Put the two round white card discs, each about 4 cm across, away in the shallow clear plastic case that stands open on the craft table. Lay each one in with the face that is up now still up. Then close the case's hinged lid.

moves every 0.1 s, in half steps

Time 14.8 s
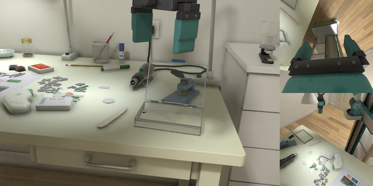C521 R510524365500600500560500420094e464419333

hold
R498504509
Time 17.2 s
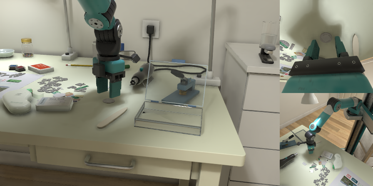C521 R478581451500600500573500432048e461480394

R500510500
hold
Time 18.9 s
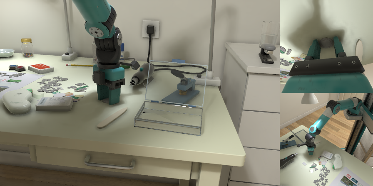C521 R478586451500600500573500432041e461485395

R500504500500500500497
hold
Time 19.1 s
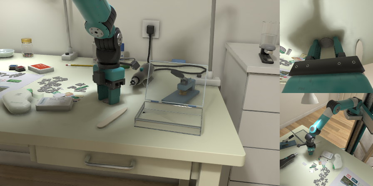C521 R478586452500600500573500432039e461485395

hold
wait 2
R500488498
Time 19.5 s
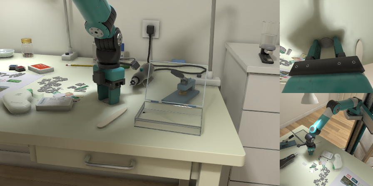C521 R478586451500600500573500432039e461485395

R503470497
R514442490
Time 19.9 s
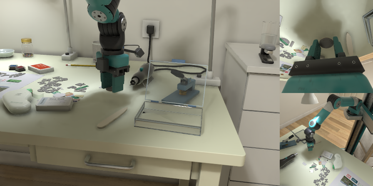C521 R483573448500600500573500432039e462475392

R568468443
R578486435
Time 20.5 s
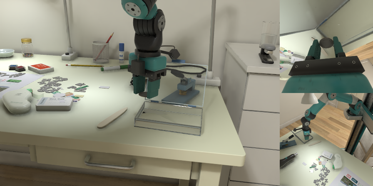C521 R509571427500600500574500433039e478465381

R567514446
R542524464
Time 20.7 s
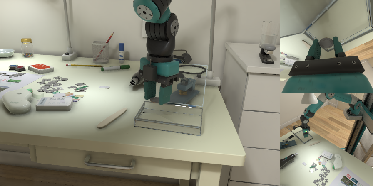C521 R516573421500600500574500433039e483466378

R517528485
R503520497
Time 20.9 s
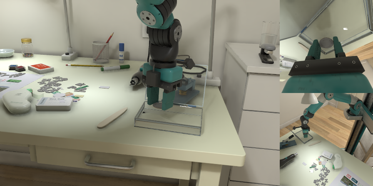C521 R517576420500600500574500433039e485468378

hold
hold
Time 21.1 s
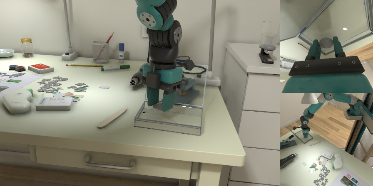C521 R517576420500600500574500433039e485469378

hold
R500508498
R498518499
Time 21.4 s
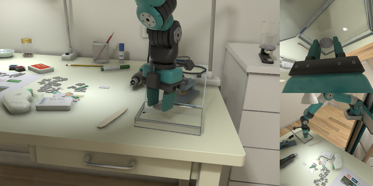C521 R516577420500600500574500433039e485469378

R498528499
R498536499
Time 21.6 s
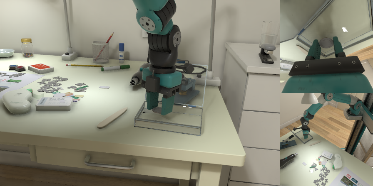C521 R516580420500600500574500433039e486471379

R500530498
R500518498
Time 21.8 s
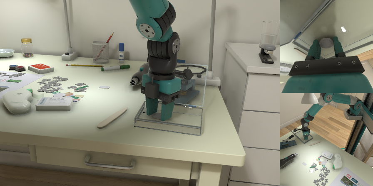C521 R516584420500600500574500433039e486474379

R500508500
hold
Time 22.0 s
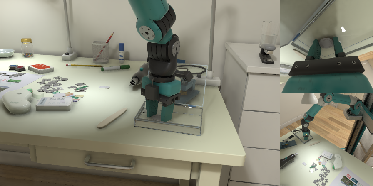C521 R516585420500600500574500433039e486475380

hold
R500500500500500500509
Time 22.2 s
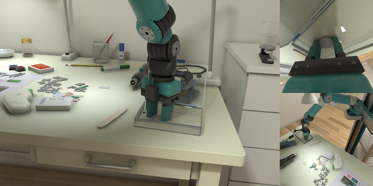C521 R516585420500600500574500433039e486475380

hold
hold
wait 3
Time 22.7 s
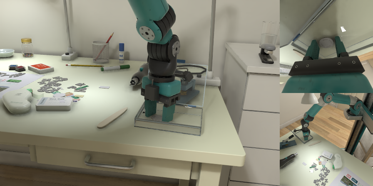C521 R516585420500600500574500433048e486475380

R500482500
R497462503
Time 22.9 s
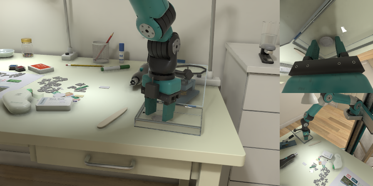C521 R516582420500600500574500433048e486474379

R480442511
R458432523501498498500
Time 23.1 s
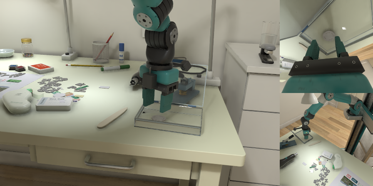C521 R513575422500600500574500433048e484469379

R433450538503498495500
R415478549505500495500
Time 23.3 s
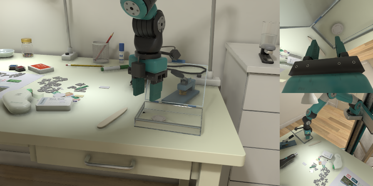C521 R505571426503600502575499434048e478463380

R406494553505500497500
R404498553505500497500
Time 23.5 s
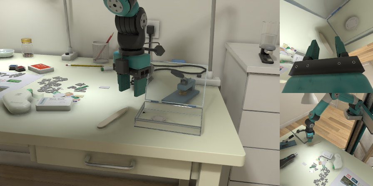C521 R494570432504600504575500434048e472462383

R406500553505500497500
R406500553507498494500
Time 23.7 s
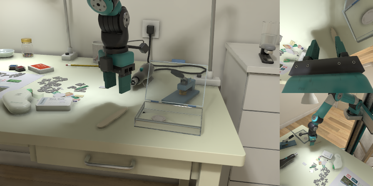C521 R484570438506600506575500434048e465461386

R406500553507498494500
R405500555505500497500
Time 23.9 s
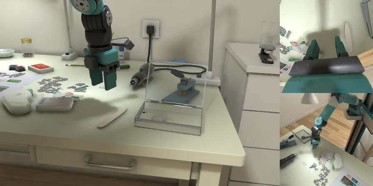C521 R473570444508599509575500434048e457462389

R406498553505500497500
R406498553505500495500
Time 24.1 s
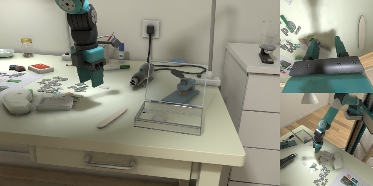C521 R463570450510599510575500434048e450463391

R405498555507498494500
R410504552507498496500
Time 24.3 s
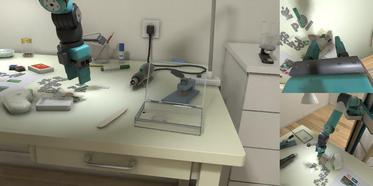C521 R452570455512598513576500435048e442466393

R415520547505500497500
R428540541503500497500
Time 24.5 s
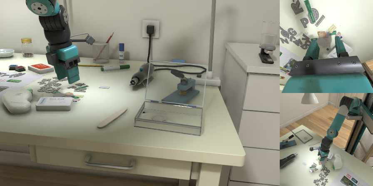C521 R443573460513598514575500434048e436470395

R457546525
R484538508502500500500
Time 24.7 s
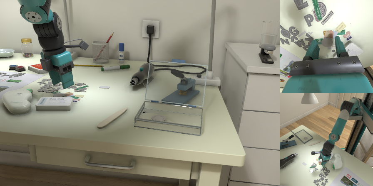C521 R440578462513598515576499434048e432476397

R498520500502500500500
R500508500
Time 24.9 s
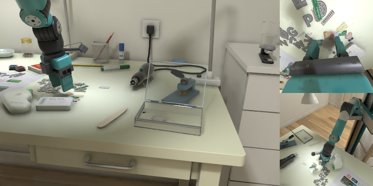C521 R439580462514598515576500434048e432478397

hold
R500500500
R500502500
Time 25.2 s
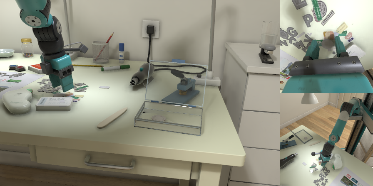C521 R439580463514598515576500435048e432478397

R500512502
R500524502
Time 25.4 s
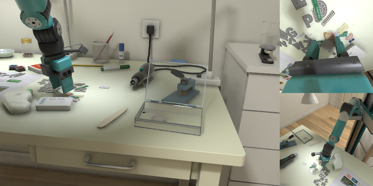C521 R439582463514598515576500435048e432479398

R500526500
R500522500
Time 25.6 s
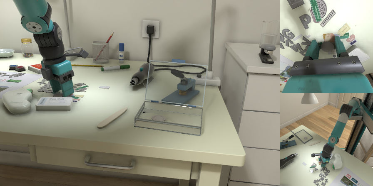C521 R439585463514598515576500435048e432482398

R500510502
R502504500
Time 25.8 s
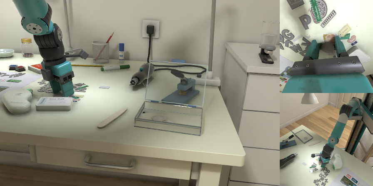C521 R439585463513598516576500435048e432483398

hold
hold
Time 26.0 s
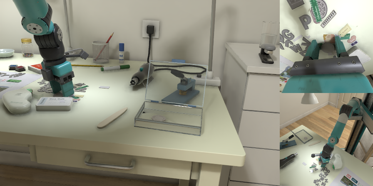C521 R439585463513598516576500435048e432483398

R501504498500500498497
R501504498500500498496
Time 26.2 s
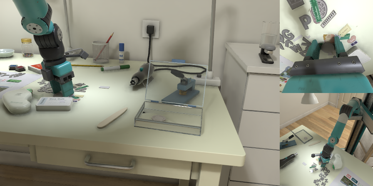C521 R439585463513598516576500435044e432483398

hold
R501504498500500500497
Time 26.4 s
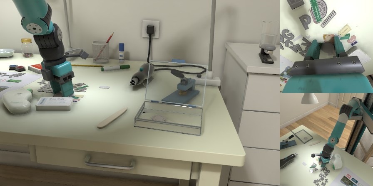C521 R439585463513598516576500435041e432482398

hold
R501504498498500499497
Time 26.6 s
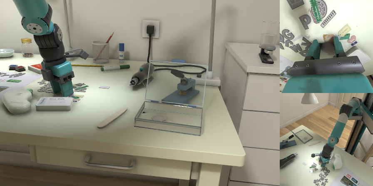C521 R439585463513598516576501435039e432482398

hold
hold
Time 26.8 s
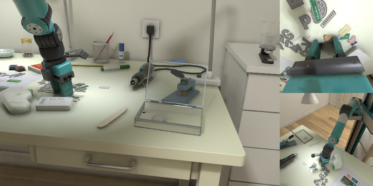C521 R439585463513598515576500435039e432483398

hold
hold
R500488500
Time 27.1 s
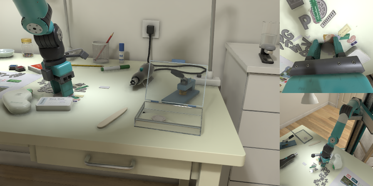C521 R440585463513598515576500435039e432483398

R503466497
R518438491500498500500
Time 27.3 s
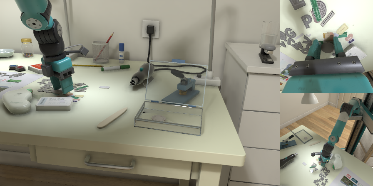C521 R440580462514598515576500435039e432480398

R539426484500494500500
R565444471500490500500
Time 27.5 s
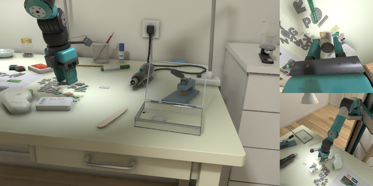C521 R445572460513598516578500437039e435472396

R587470459500488500500
R598490454500486500500
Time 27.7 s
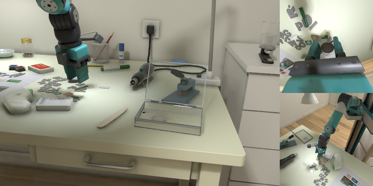C521 R456570455512598517581500441039e441466393

R596496455500486500500
R598500454500486500500
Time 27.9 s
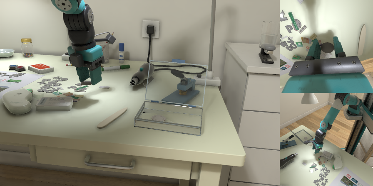C521 R467570450511598517584500446039e449463391

R598500454500486500500
R600500454500486500500
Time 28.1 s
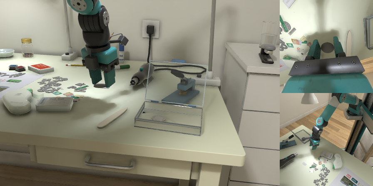C521 R478570445510598518587500450039e456461389

R598500454500486500500
R598500454500486500500
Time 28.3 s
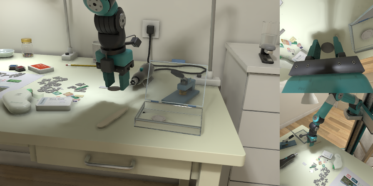C521 R489570440509598519590500455039e463460386

R600500454500486500500
R596500455500486498500
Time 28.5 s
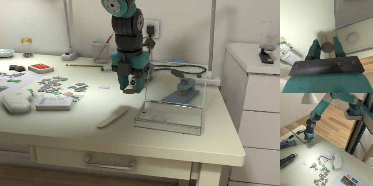C521 R500570435508598519592500460039e471460382

R598500454500486498500
R600498454500486500500
